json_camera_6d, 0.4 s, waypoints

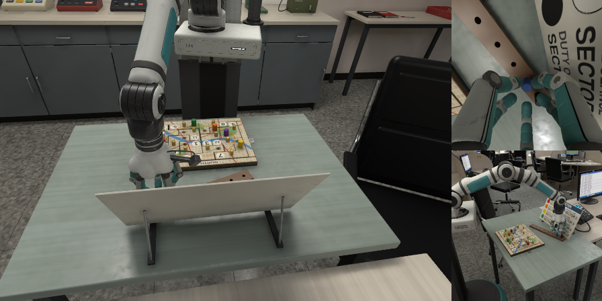R -169 103 678, -4 78 62, -88 26 -39, 34, tips 0 -25 146, 24 -8 146, 15 20 146, -15 20 147, -23 -8 146. Base. Camera 568, 4 -79 -62
{"arm": {"position": [-0.169, 0.103, 0.678], "rotation": [0.471, 0.561, -0.681, -0.881, 0.264, -0.391], "gripper": 0.034, "thumb": [0.000, -0.025, 0.146], "index": [0.024, -0.008, 0.146], "middle": [0.015, 0.020, 0.146], "ring": [-0.015, 0.020, 0.147], "little": [-0.023, -0.008, 0.146]}, "base": [0.000, 0.000, 0.000]}

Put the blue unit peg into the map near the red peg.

{"arm": {"position": [-0.169, 0.113, 0.685], "rotation": [0.458, 0.561, -0.690, -0.888, 0.258, -0.380], "gripper": 0.027, "thumb": [0.000, -0.021, 0.146], "index": [0.021, -0.007, 0.146], "middle": [0.012, 0.017, 0.146], "ring": [-0.012, 0.016, 0.147], "little": [-0.020, -0.007, 0.146]}, "base": [0.000, -0.001, 0.001]}
